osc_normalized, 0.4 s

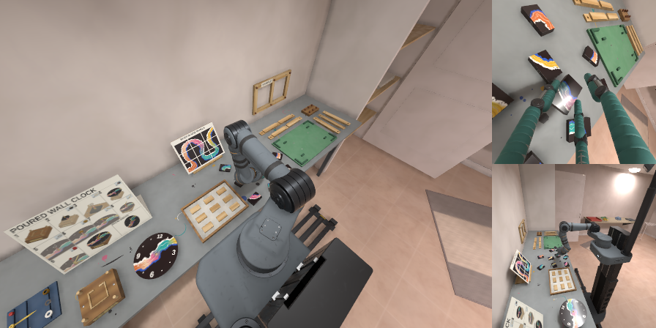R 422 -388 80, 23 -71 -67, 21 -63 74, 60. Base. Head -41 52. Camera -3 119 955, 47 -41 -78, -65 -76 0

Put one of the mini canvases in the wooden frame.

[0.068, 0.276, 0.059, -0.003, 0.000, 0.543, 0.11, 0.000, 0.000, 0.000, 0.000, 0.000]
